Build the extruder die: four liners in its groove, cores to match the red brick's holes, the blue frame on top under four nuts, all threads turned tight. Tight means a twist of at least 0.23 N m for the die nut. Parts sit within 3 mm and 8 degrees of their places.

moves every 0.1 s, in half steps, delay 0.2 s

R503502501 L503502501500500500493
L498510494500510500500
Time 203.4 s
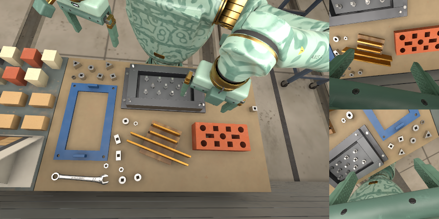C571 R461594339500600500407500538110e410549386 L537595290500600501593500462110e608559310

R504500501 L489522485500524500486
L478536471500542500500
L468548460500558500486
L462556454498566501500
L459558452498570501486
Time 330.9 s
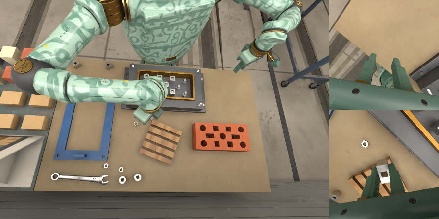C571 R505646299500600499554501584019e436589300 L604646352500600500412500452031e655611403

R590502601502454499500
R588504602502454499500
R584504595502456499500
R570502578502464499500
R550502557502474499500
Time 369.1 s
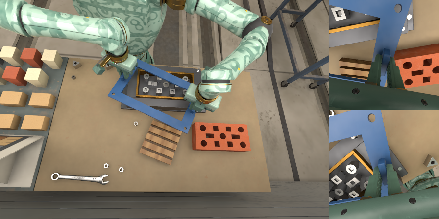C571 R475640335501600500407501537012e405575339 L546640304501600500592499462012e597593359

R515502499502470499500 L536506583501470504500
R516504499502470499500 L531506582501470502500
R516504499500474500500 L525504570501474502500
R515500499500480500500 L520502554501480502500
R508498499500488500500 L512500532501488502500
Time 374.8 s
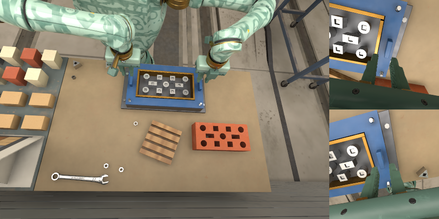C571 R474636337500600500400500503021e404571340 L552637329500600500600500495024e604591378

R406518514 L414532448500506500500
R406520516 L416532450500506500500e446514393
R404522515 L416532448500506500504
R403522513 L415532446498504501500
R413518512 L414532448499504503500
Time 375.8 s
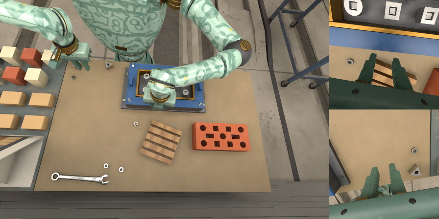C571 R432643344500600500400500503021e364572354 L504653302501600500599499484031e571602332

L424530453
L439524461498504501500e423516471
L460518473498504501503
L482510485
hold
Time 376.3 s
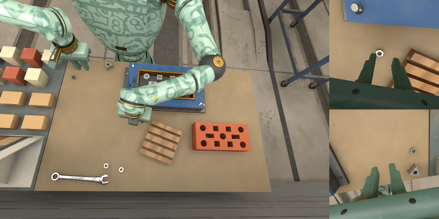C571 R432643344500600500400500503021e365572353 L486659291500600500598500480032e552607323

hold
L501504497
hold
R501502497
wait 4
R503504495 L503506495
R504506492 L504506492
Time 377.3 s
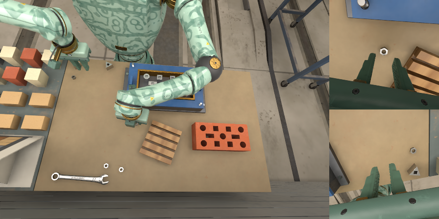C571 R432643344500600500400500503021e365572354 L485659291500600500598500480034e552607323

hold
L503504497
hold
hold
L499516498502494499500
L498528501502488499500
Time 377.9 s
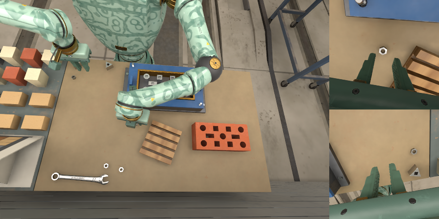C571 R432643343500600500400500503021e365572353 L486659290500600499598500480034e552608323

L498532501500488500500
L500532500501492502500
L499534498501496502500
L501532497
L501526497
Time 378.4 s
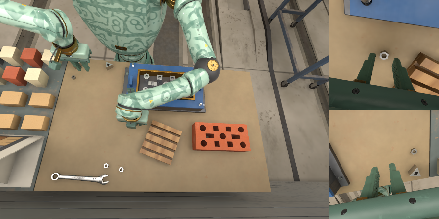C571 R432643343500600500400500503021e365572353 L485666291500600501599500488034e551611324

L501518497
L501510497
hold
hold
hold
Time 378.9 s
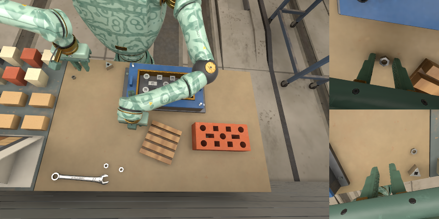C571 R432643343500600500400500503021e365572353 L485670291500600500599500488034e551613324

L501502497500500500466
hold
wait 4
L503472497
L503440497
L501416497
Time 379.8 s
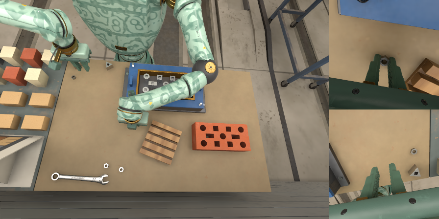C571 R432643343500600500400500503021e365572353 L485670291500600500599500488016e551612324

L502406499
L501416497
L501436497
L501466497
hold
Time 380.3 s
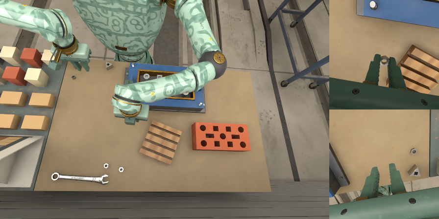C571 R432643343500600500400500503021e365572353 L485647291500600500599500488016e552598322

hold
hold
B500500503
B500502512
B501503524
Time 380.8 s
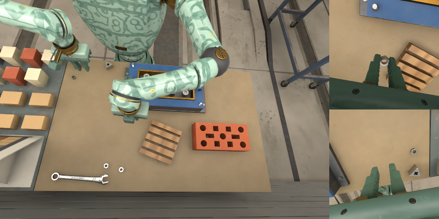C571 R432643343500600500400500503021e365572353 L486644291500600500599500489016e552596322

B501505536
B501506547
B502507557
B502509565
B502510571
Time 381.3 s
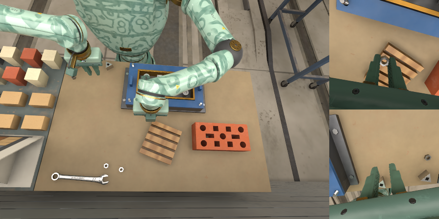C571 R448643337500600500401500488021e380572337 L508644294500600500600500504016e570596334

B502510575
B502510577
B502510576
B502510573
B502509567
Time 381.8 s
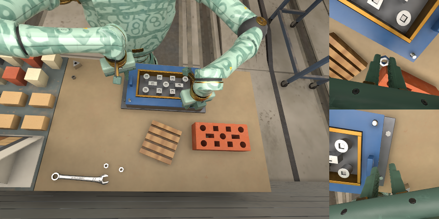C571 R478643333500600500408500461021e413572314 L548644308500600500595500531016e596596363

B501508560
B501507551
B501505540
B501503528
B501502515
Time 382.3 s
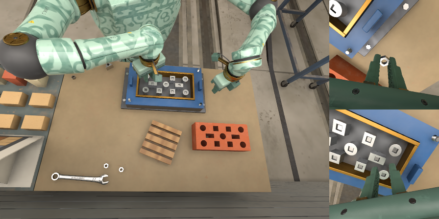C571 R502643335500600500418500442021e442572303 L576644325500600500586500550016e611597390

hold
R504502499
hold
hold
hold
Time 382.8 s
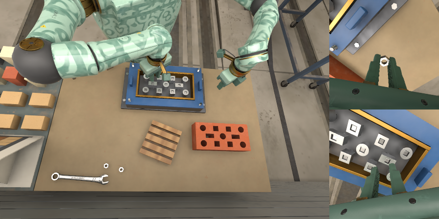C571 R505643336500600500420500440021e446572302 L578644328500600500585500553016e612596393

R494506477500516500500
R485510448500532500503
R476516421500548500500
R471518404500562500500
R465520394500568500500
R464520390498570501500
